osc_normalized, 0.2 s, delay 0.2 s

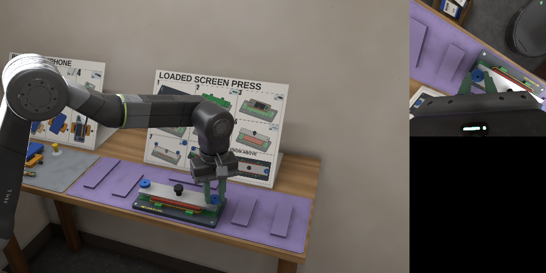R 555 -310 56, 0 0 -100, -77 63 0, 27. Base. Camera -33 -709 677, 69 50 -52, 57 -82 -3

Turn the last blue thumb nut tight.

[0.000, 0.000, 0.000, 0.001, 0.000, -0.012, 1.00, 0.000, 0.000, 0.000]
